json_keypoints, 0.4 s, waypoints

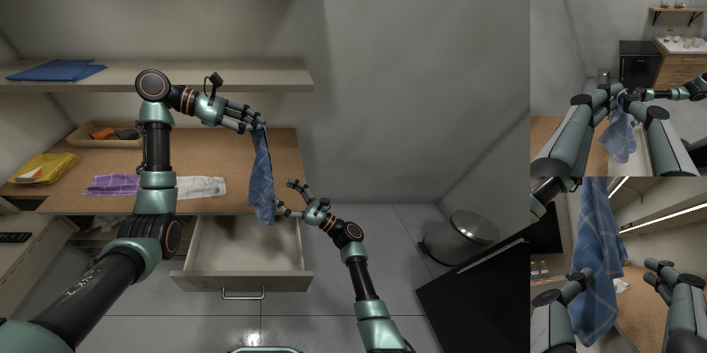R 564 -64 982, 54 80 24, 83 -56 0, 72, tips 0 -45 146, 12 44 147, -12 44 147. L 576 20 1228, -3 -94 -34, -100 4 -3, 0, tips 0 4 146, 12 -2 147, -12 -2 147. Base. Head 0 45. Camera 135 0 1490, 70 0 -71, 0 -100 0
{"right": {"points": [499.2, -160.8, 952.4, 526.6, -38.8, 981.8, 602.4, -90.1, 981.7], "thumb": [0.0, -45.1, 145.5], "index": [11.5, 43.5, 146.8], "middle": [-11.5, 43.5, 146.9]}, "left": {"points": [578.8, 132.8, 1268.6, 565.5, 20.5, 1227.2, 585.5, 19.7, 1227.8], "thumb": [0.0, 4.0, 146.2], "index": [11.5, -1.7, 147.0], "middle": [-11.5, -2.1, 147.2]}, "base": [0.0, 0.0, 0.000], "head": [0.002, 0.787]}

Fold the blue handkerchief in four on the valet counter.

{"right": {"points": [501.7, -152.8, 952.0, 528.6, -30.5, 981.3, 605.0, -82.0, 981.3], "thumb": [0.0, -45.4, 144.8], "index": [11.5, 43.9, 146.8], "middle": [-11.5, 43.9, 146.9]}, "left": {"points": [579.2, 132.5, 1268.5, 565.9, 20.2, 1227.1, 585.8, 19.4, 1227.7], "thumb": [0.0, -23.6, 128.8], "index": [11.5, 17.1, 135.6], "middle": [-11.5, 18.6, 135.2]}, "base": [-0.1, 0.0, 0.000], "head": [0.002, 0.788]}
